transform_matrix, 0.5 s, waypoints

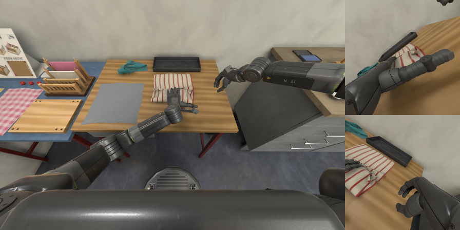R 569 -259 893, -2 20 -98, 100 9 0, 22, tips 15 28 124, 24 65 125, 7 65 126, -10 40 66, -21 39 59. L 538 -29 781, 35 -4 -94, -94 0 -35, 96, tips 123 -9 36, 27 -144 96, 5 -152 103, -17 -144 98, -40 -123 85. Base. Head 0 54. Camera 88 -2 1358, 54 0 -84, 0 -100 0
right matrix: -0.091 0.996 -0.020 0.569 0.974 0.093 0.204 -0.259 0.205 -0.001 -0.979 0.893; gripper: 0.022; thumb: 0.015 0.028 0.124; index: 0.024 0.065 0.125; middle: 0.007 0.065 0.126; ring: -0.010 0.040 0.066; little: -0.021 0.039 0.059
left matrix: -0.012 -0.936 0.351 0.538 -0.999 -0.001 -0.039 -0.029 0.037 -0.351 -0.936 0.781; gripper: 0.096; thumb: 0.123 -0.009 0.036; index: 0.027 -0.144 0.096; middle: 0.005 -0.152 0.103; ring: -0.017 -0.144 0.098; little: -0.040 -0.123 0.085
base: 0.000 0.000 0.000
head: 0.000 0.949

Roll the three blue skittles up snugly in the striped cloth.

right ring: -0.010 0.040 0.065
left matrix: -0.012 -0.939 0.344 0.559 -0.999 -0.002 -0.041 -0.030 0.039 -0.344 -0.938 0.775; thumb: 0.123 -0.008 0.035; index: 0.027 -0.144 0.097; middle: 0.004 -0.153 0.102; ring: -0.017 -0.145 0.097
